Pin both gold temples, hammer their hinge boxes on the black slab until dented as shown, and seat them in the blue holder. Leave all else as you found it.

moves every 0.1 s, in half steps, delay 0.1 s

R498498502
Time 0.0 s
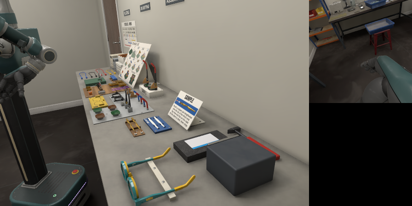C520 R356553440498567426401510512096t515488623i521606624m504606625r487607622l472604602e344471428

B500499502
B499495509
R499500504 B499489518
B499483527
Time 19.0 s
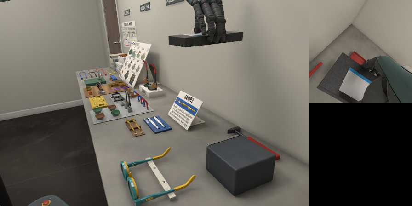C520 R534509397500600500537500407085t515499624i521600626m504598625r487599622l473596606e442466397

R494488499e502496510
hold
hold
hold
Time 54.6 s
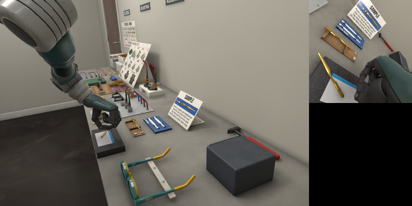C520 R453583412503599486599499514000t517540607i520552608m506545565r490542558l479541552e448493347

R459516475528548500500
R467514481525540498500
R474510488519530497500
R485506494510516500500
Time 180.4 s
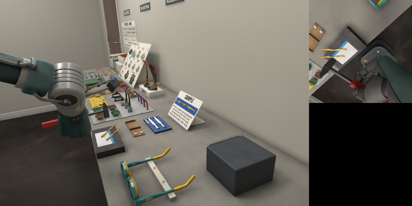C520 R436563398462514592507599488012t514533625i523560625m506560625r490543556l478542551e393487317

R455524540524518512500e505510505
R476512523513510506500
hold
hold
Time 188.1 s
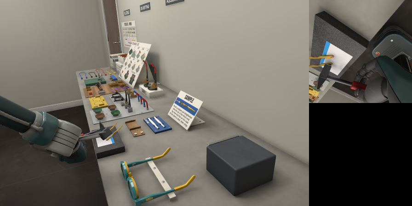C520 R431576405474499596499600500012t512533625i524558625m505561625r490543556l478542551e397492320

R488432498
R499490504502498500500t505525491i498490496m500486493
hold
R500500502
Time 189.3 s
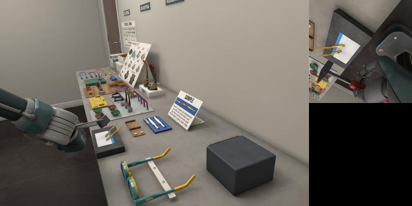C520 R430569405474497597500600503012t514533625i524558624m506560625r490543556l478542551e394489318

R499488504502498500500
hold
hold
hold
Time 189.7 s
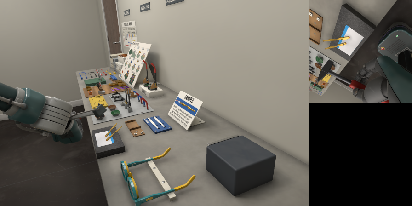C520 R431567405473496596500600504012t514533625i524558624m506560625r490543556l478542551e394489318

hold
R503608505485500504500
R509682509473500504500
R503556507491498503500
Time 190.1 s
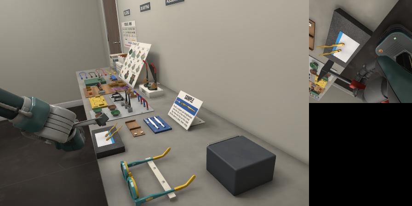C520 R431587406473504596498600495012t513533625i524558624m506560625r490543556l478542551e401498325

R500372498517500497500
R493350493519502495500t509525491m499484493
R490432498509500497500
hold
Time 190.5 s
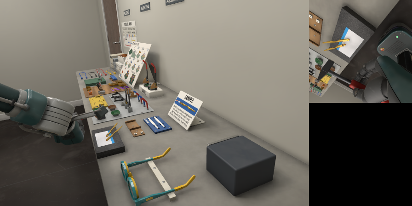C520 R431567405473497596500600503012t516532625i524559625m507559625r490543556l478542551e394490318

Rt503526490i497489496m499488494
hold
hold
R501606504485500504500e544544539
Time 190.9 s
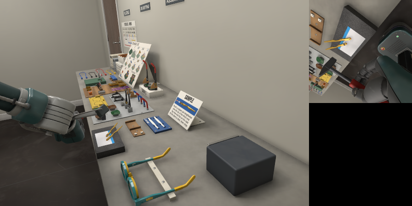C520 R432567406473496596500600504012t516533625i523559625m507558625r490543556l478542551e394490318

R505682507473500504500t501525490i499488496
R505554505492498501500
R499372496517500497500
R493350491519502495500t509524491i498491496m498483492
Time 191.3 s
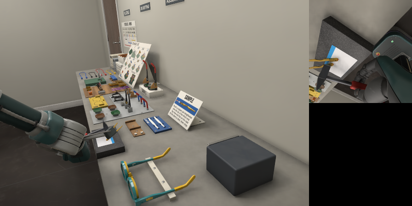C520 R434576406473499596499600500012t513533625i523558625m507561625r490543556l478542551e398493321

R488434496
hold
Rt502525491i499488496m499487494
hold
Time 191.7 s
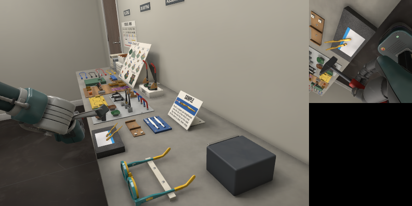C520 R433567405473496596500600504011t517533625i523560625m507558625r490543556l478542551e395490319

hold
R501496504t500525490m499488494
R505516505498500500500
R499608506484500501500e539546536
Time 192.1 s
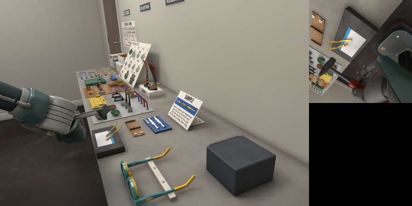C520 R433568406473497596500600504012t517533625i524559625m507559625r490543556l478542551e396491319

R488672502475500504500e552572557
R494544501494500501500e514516514
R506372499517502497500
R506350499519502495500t508524492i498491497m497483492
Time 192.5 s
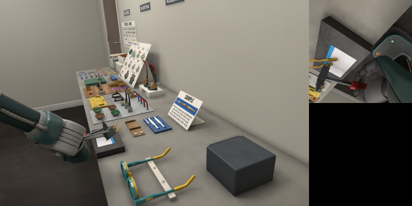C520 R434576406474500596499600500011t512533624i524558625m508561626r490543556l478542551e398493321

R498432500
hold
R502498502t503525490i498489495m499486493
hold
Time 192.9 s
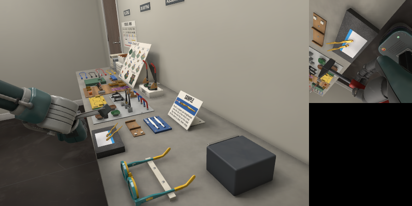C520 R434567406474496596500600504012t516533625i523559625m506559625r490543556l478542551e396490319

R494514501498500500500
R488606500483500503500
R484672501475502504500e550572554
R493544503494502501500
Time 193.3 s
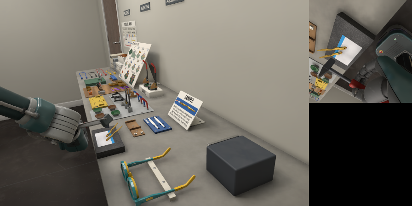C520 R432587406474504596498600495012t513532625i523558624m507560625r490543556l478542551e401498325

R510370502517502497500
R508350499517500495500t508525491i499492497m498484492
R496434499
hold
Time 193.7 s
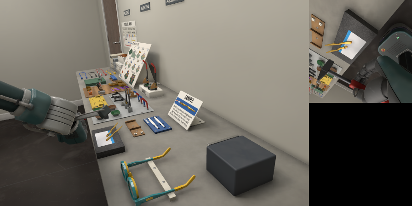C520 R433567406474497597500600503012t516533625i524559625m507559625r490543556l478542551e395490319

R502498502502500500500t502525491i498489496m499487493
hold
hold
R488606502483500503500
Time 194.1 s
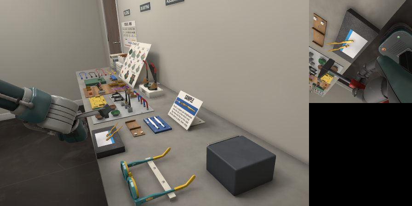C520 R434567406474496597500600504012t516533625i524559625m508559625r490543556l478542551e396490319

R481680503473500506500e554576557
R491554505493500503500e518520517
R510370502519500495500e462446460
R507350497519500493500t508525491i498492497m497483492e457438455
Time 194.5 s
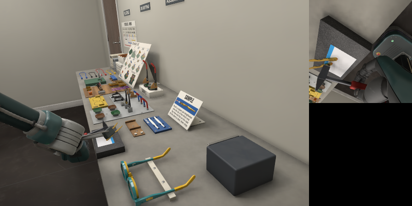C520 R434575407474499597499600500012t513533625i523558624m508560625r490543556l478542551e398493321

R496434497509500497500
Rm498486494
hold
Rt501525490i499489496
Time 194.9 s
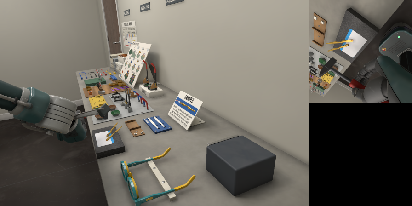C520 R434567406475496597500600504012t517533625i523560625m506559625r490543556l478542551e396490319

hold
R492556501491500503500
R486662500475502504500
R488626500
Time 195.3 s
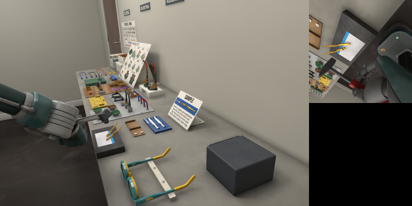C520 R433582406475503597498600497012t516533625i523559625m506559625r490543556l478542551e400496323

R502442500509502497500
R512340500521502495500t508525491i499492497m499483491
R502390500515500496500
R498468502
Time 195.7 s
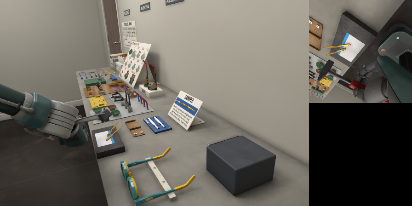C520 R434567406476497597500600504012t515533625i524559625m506559625r490543556l478542551e395490319

R502496502t502525491i498489496m499486493
hold
R493556503491500503500e522518518
R485662506475500504500e552564553
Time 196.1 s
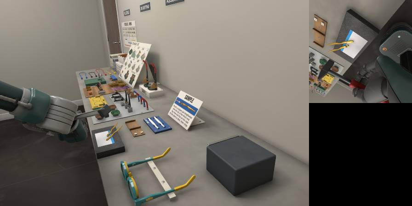C520 R434571406476498597499600502012t515533625i524559625m506559625r490543556l478542551e397492320

R489624506
R501444504508500499500
R510342498523502496500t508525491i498493497m498483492
R501390496
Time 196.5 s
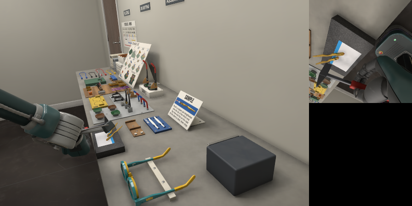C520 R435571407476498597499600502012t514533625i523558625m506560625r490543556l478542551e397492320

R498466502
Rt502525490i499489496m501488494
hold
hold
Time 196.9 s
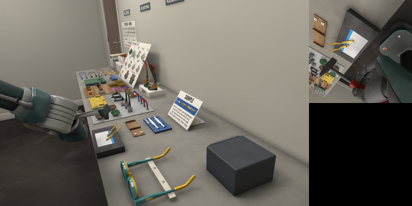C520 R435567407476496597499600504012t516533625i523560625m506559625r490543556l478542551e396490319

R488608498484502501500
R482684497471502504500e550574554
R494556501492502501500e518520517
R516368502521502493500i498491497m498484492e465446462
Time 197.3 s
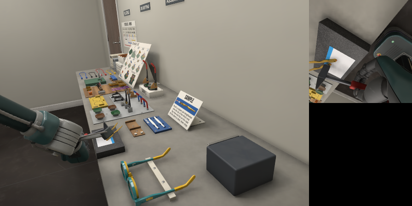C520 R434587407477504597498600495011t511534624i523558624m507562626r490543556l478542551e401498325

R512346500523500494500t508524492e460436457
R498432498e480478483
R498488502e496500497
Rt501525491i499489496m500487494
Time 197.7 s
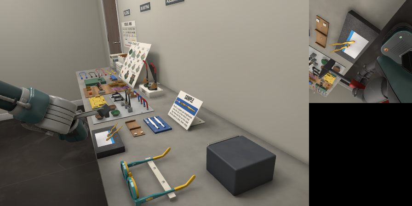C520 R435567406477495597501600505012t516533625i523560625m505559624r490543556l478542551e395490319

hold
hold
hold
R486610500481502503500
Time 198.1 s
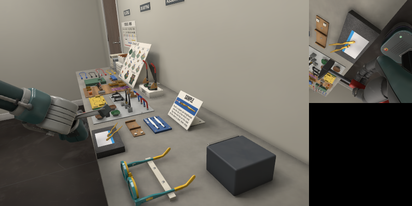C520 R435567406477495597500600505012t516533625i524559625m506559625r490543556l478542551e395490319

R476686498469504505500
R488556502491502503500e514520514
R512368502519502495500e465442462
R512346500521500493500t508524491i498492497m499483491
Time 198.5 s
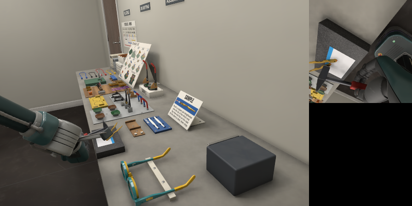C520 R435575406479499598500600501012t513533625i524558625m507561626r490543556l478542551e398493321

R498432500510500498500
hold
Rt503525490i498490496m497486493
hold
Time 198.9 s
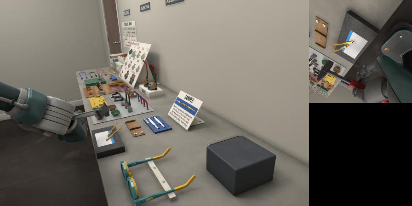C520 R435567406479495598501600505012t515533625i523559625m507560625r490543556l478542551e395490319

hold
R488608500481498503500
R482684497467496507500
R494556501490498502500e521520520
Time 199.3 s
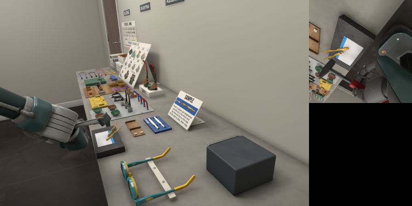C520 R433587406477505597498600494012t512533625i523558624m505561625r490543556l478542551e401498324

R516368502521500495500
R512346500523500494500
R498432500
hold
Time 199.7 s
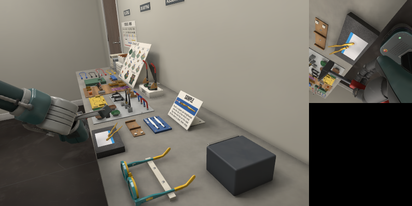C520 R435567406477496597501600504012t515533625i523559625m505559624r490543556l478542551e395490319

hold
R500490502498496500500
R500482500492492497500
R505486497483482489500
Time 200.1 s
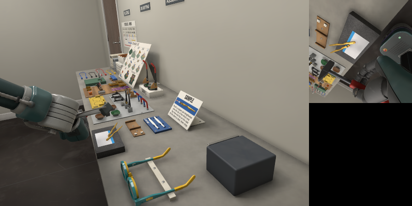C520 R436565406474498597501600502012t515533625i523559625m505559624r490543556l478542551e396489319

R509496497476474484500
R512502498470468483500
R512504498468466483500
R512504498469466481500
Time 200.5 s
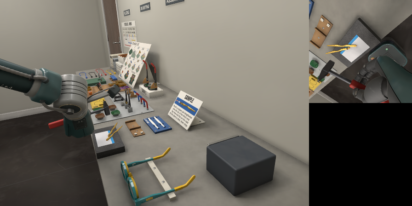C520 R438566405455520587514598484012t515533625i523559625m505559624r490543556l478542551e400489321

R510502498471468479500
R510500498473468478500
R509498497476468474500t502525491m500487494
R508498499478466472500
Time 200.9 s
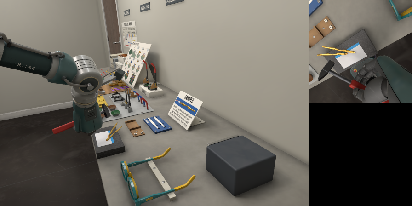C520 R440568403442545568535589471012t515533625i523559625m505559625r490543556l478542551e404488325

R508496499478466470500
R508496499480466471500
R508496499480468471500
R506498499483468469500e507490505
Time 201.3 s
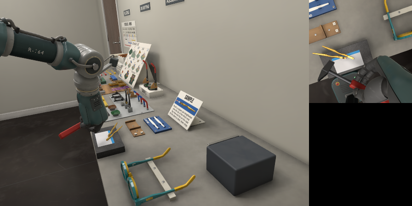C520 R443568402440566545560575471012t514533625i523559625m505559625r490543556l478542551e407487327

R506498499487468466500
R504498499491466466500
R505498497493466467500
R505498497493468465500
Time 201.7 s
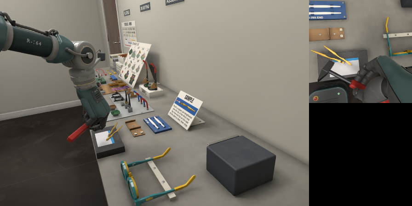C520 R445569401450582526582555483012t514533625i523559625m505559625r490543556l478542551e406485326

R505500497493468465500
R502504498497468465500
R503512496501468466500
R503518494506468464500
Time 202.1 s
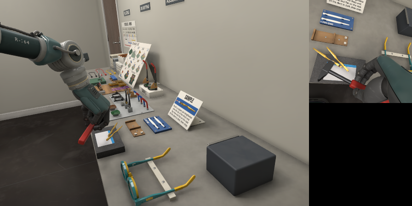C520 R447570399468594514595532503012t514533625i523559625m505559625r490543556l478542551e402486323

R505522493508468465500
R503524492508466465500
R503524494508468465500
R503520496509474471500
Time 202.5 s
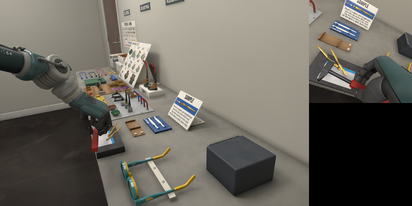C520 R449576398489598514596507527012t514533625i523559625m505559625r490543556l478542551e397486319

R501514496505480479500
R500506498502488486500
Rt501525491
hold
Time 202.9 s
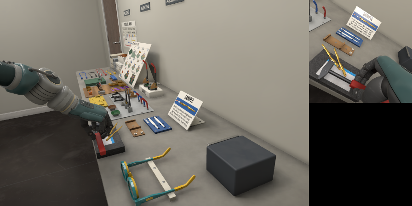C520 R450578397498599516593496537012t514533625i523559625m505559625r490543556l478542551e395487318

hold
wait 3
R500500502
hold
R498498502
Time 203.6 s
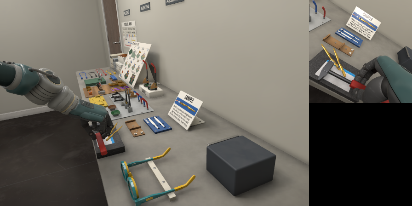C520 R450578397498599516593496536012t514533625i523559625m505559625r490543556l478542551e395487318

hold
hold
R496506501500502500500
R496514501
R495522503500504502500
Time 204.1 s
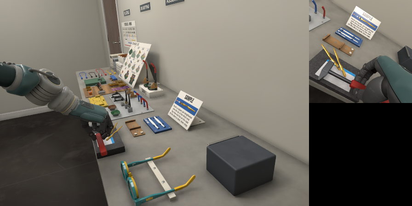C520 R450579397498599516593496536012t514533625i523559625m505559625r490543556l478542551e396488319

R495524503500504502500
R496522501
R496516499
R498508502
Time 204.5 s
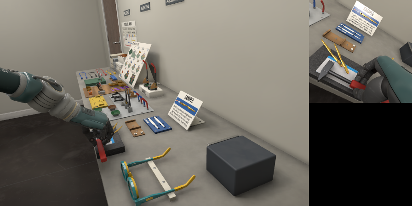C520 R449584397497599516594497534012t514533625i523559625m505559625r490543556l478542551e398490320

R497506504
hold
hold
hold
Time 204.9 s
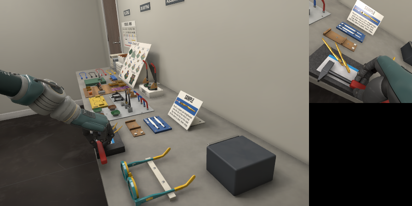C520 R449585398497599516594498534012t514533625i523559625m505559625r490543556l478542551e398490321

R498498500t500513496i500495498m500493497
Rt500501500i500499500m500499500
Rt500499500i500501500m500501500
Rt500499500i500502500m500502500
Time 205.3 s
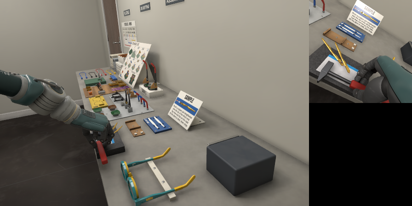C520 R449585398497599516594497534015t514531625i523560625m505561625r490543556l478542551e398490321

Rt500499500i500502500
Rt500498500i500503500m500502500
Rt500497500i500503500m500503500
Rt501497499i500501500r500499502l500499501
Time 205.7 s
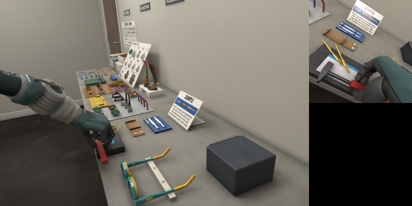C520 R449585398497599516594497534020t514528625i523563625m505563625r490543556l478542551e398490321

Rt501499499i500501500r500499504l501498503
Rm501501500l501497504
Ri500501501r500499506l501499505
Rt501501500r500500504
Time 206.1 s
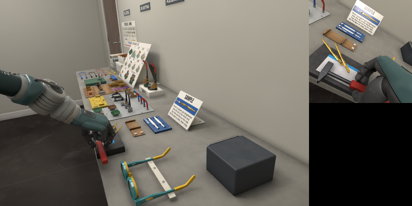C520 R449585398497599516594497534022t514528624i523564625m506565625r490541561l479539555e398490321

Ri500501500r500500503l500500503
Rr500500502
Rl500500502
Rr500500502
R498500502496500499500r500499501
R498502502492500499500r500499501
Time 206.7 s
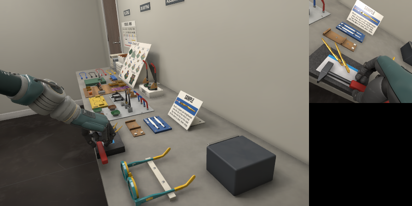C520 R449585397497599515594497534022t515528624i523565625m506565625r490541565l478539559e398490321

R495504503488498500500e515498510
R495506503488498500500
R497504504490498498500
R496504501494498499500
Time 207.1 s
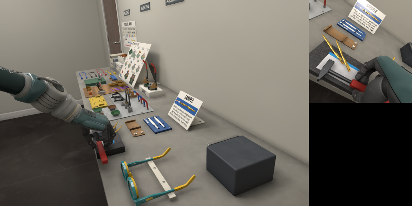C520 R449586398498600508594500535022t515528624i523565625m506565625r490540566l478539559e401491323

hold
hold
R496502499m500501501
R496500499t500503500i500498500m500499501
Rt500505500i500496500m500496501
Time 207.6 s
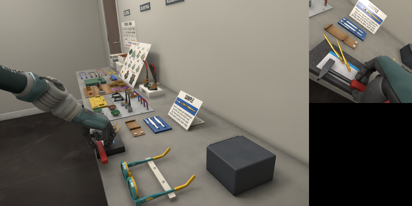C520 R449586398498600506593500536021t515529624i523565625m506564625r490540566l478539559e401491323

hold
Rt500499500i500496500m500495500
Ri500496500m500494500
Rt500499500i501500500m500494500
